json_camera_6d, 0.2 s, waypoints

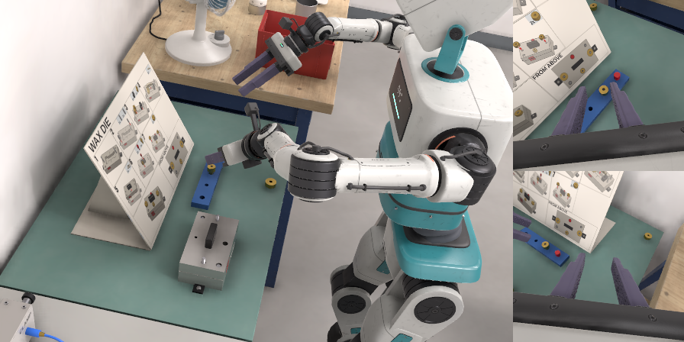R -42 -233 1821, -80 57 17, -31 -63 71, 48. L -96 -37 1691, -52 12 84, 79 -31 53, 42. Base. Camera 1150, 13 -77 -63
{"right": {"position": [-0.042, -0.233, 1.821], "rotation": [-0.513, -0.519, -0.683, -0.306, -0.633, 0.711], "gripper": 0.048}, "left": {"position": [-0.096, -0.037, 1.691], "rotation": [-0.323, -0.944, -0.069, 0.788, -0.308, 0.533], "gripper": 0.042}, "base": [0.000, 0.000, 0.000]}

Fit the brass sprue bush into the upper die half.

{"right": {"position": [-0.042, -0.233, 1.820], "rotation": [-0.513, -0.520, -0.683, -0.307, -0.632, 0.711], "gripper": 0.048}, "left": {"position": [-0.096, -0.038, 1.707], "rotation": [-0.297, -0.953, -0.064, 0.810, -0.287, 0.512], "gripper": 0.042}, "base": [0.000, 0.000, 0.000]}
